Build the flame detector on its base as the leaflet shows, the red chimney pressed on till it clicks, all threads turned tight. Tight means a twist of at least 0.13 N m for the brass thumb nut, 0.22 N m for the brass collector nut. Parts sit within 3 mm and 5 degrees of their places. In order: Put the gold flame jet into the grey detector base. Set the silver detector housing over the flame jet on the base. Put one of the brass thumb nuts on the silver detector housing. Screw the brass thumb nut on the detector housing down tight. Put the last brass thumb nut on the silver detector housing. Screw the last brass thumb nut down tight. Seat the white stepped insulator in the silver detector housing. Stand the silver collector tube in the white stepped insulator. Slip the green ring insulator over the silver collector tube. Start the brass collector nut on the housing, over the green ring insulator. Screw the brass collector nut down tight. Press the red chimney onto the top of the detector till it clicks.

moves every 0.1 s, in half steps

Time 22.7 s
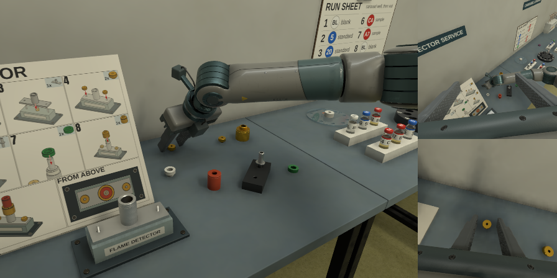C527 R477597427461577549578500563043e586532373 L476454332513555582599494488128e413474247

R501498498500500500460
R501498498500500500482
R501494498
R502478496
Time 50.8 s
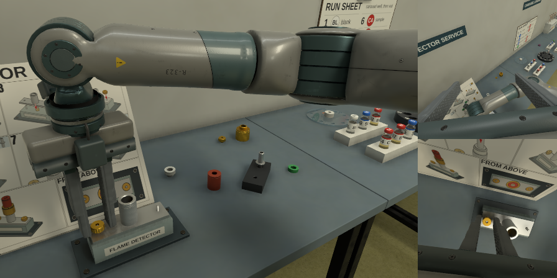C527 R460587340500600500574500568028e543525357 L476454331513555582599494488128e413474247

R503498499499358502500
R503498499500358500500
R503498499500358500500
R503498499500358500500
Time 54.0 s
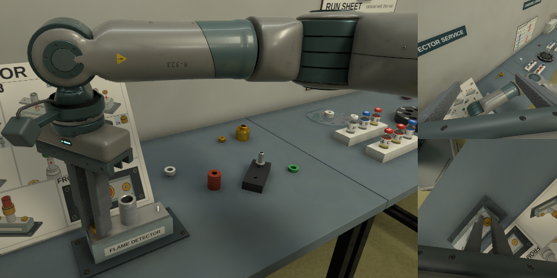C527 R459587340500600500415500552018e543520358 L476454331513555582599494488128e413474247

R504498500501642498500
R504498500500644500500
R506498501500644500500
R506498501500642500500
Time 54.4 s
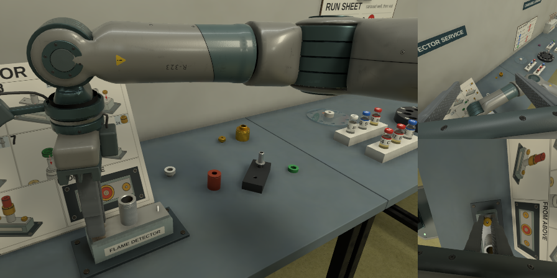C527 R459587340500600500483500599018e543522358 L476454331513555582599494488128e413474247

R506498501500642500500
R506498501500642500500
R505498498500644500500
R505498498500644500500
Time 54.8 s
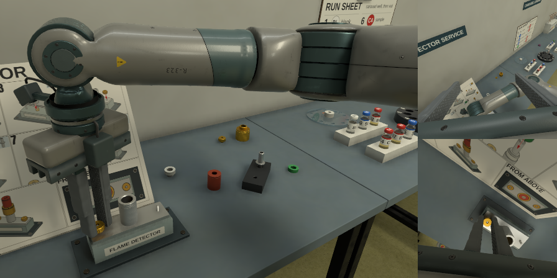C527 R459587340500600500562500578018e543524358 L476454331513555582599494488128e413474247

R505496498500644500500
R505496498500642500500e496528491
R505496498500642500500
R505496498500642500500
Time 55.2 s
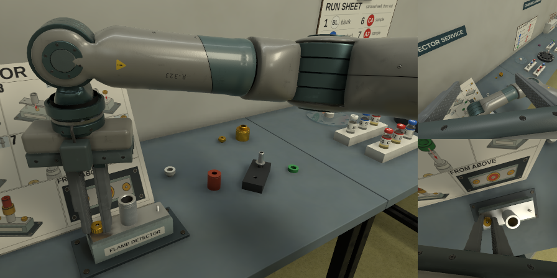C527 R459587341500600500600500505018e543528357 L476454332513555582599494488128e413474247

R505496498500642500500
R505496498500642500500
R504496497500644500500
R504496497500622500500
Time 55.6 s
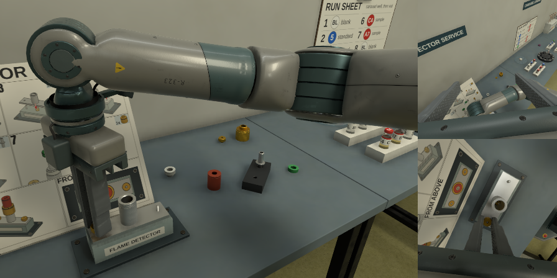C527 R459587340500600500570500429018e542532356 L476454332513555582599494488128e413474247

R503496499499578502500
hold
hold
R503496499500502500500
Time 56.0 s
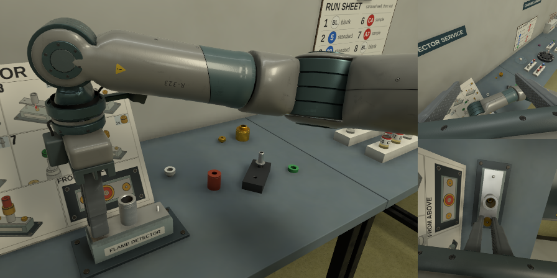C527 R460587340500600500551500414018e542533355 L476454331513555582599494488128e413474247

hold
hold
R503496499500500500510
hold
hold
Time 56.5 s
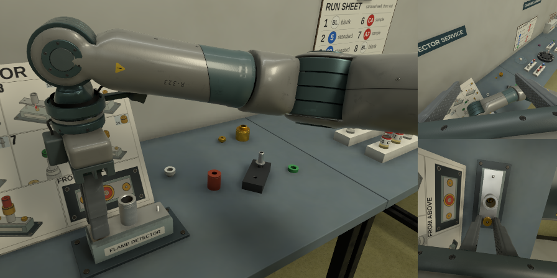C527 R459587340500600500551500414028e542533355 L476454331513555582599494488128e413474247

hold
R503500499500478500500
R503498499500434500500
R503498499500390500500
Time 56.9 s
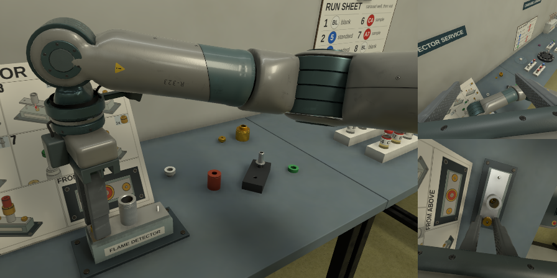C527 R459587340500600500568500427028e542533355 L476454331513555582599494488128e413474247

R503498499500366500500
R504498500500358500500
R504498500500356500500
R504496500499356502500
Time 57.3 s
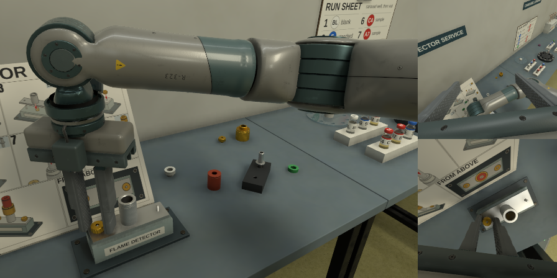C527 R460587340500600500600500502028e543528357 L476454331513555582599494488128e413474247

R503498499499356502500
R503498499500356500500
R503498499500354500500
R501496498500354500500
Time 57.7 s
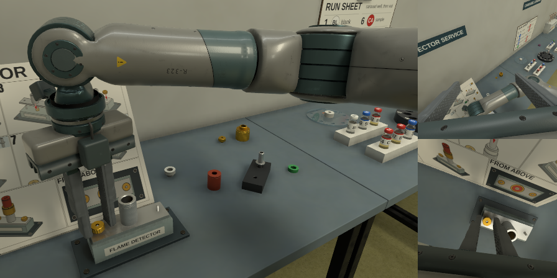C527 R460587340500600500564500577028e543525358 L476454331513555582599494488128e413474247

R503498499500354500500
R503496499500356500500
R503498499500356500500
R503498499500356500500
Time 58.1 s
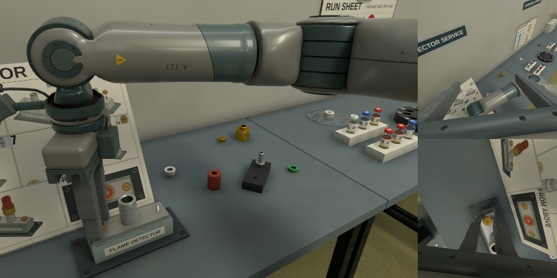C527 R460587340500600500484500599028e543522358 L476454331513555582599494488128e413474247

R503498499498356499500
R503498499498356499500
R503498499500356500500
R503498499499356502500
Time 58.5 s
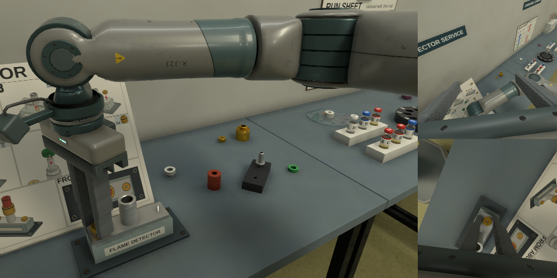C527 R460587340500600500415500553028e542519358 L476454331513555582599494488128e413474247

R503498499500356500500
R503496499500354500500
R503498499500354500500
R503498499500376500500
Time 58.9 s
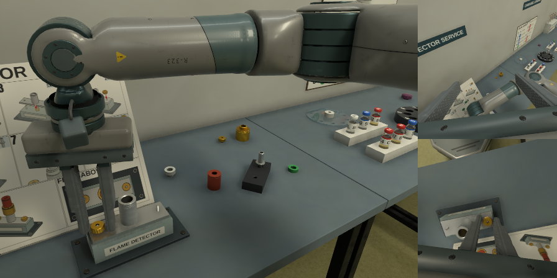C527 R460587340500600500405500470028e543517359 L476454331513555582599494488128e413474247

R503498499500422500500
R503498499500466500472
hold
hold
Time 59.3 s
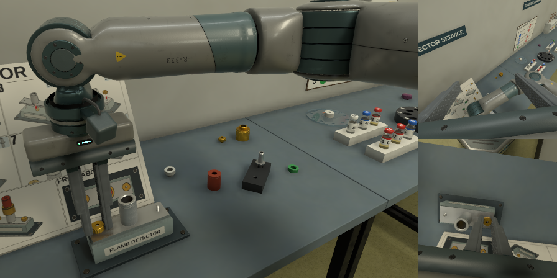C527 R459587340500600500414500448018e543516359 L476454331513555582599494488128e413474247

hold
R504498500500520500500
R504498500500564500500e499516497
R504498500500606500500
R504498500500632500500
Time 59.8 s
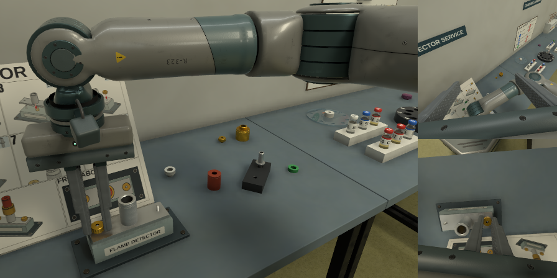C527 R459587340500600500403500476018e543518359 L476454331513555582599494488128e413474247

R504498500500638500500
R504498500500640500500
R504498500500640500500
R504498500500640500500
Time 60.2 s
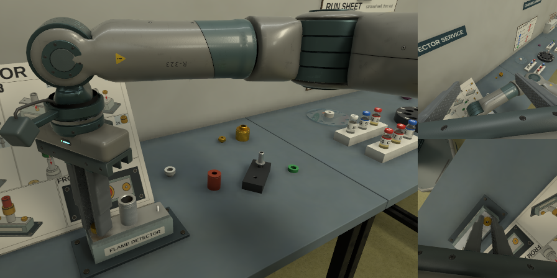C527 R459587340500600500416500555018e543520358 L476454331513555582599494488128e413474247

R504498500500640500500
R504498500500640500500
R504498500500640500500
R504498500500640500500
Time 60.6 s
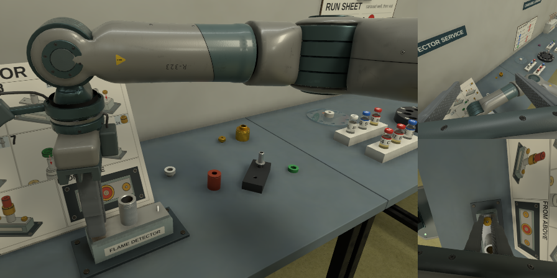C527 R459587340500600500483500599018e543522358 L476454331513555582599494488128e413474247

R504498500500640500500
R504498500500642500500
R504498500500642500500
R504498500500640500500
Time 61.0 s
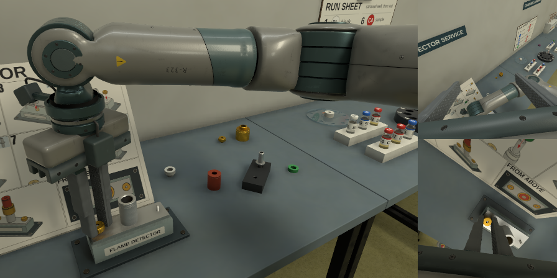C527 R459587340500600500562500578018e543524358 L476454331513555582599494488128e413474247

R504498500500640500500e497522494
R504498500500640500500
R504498500500622500500
R504498500500578500500
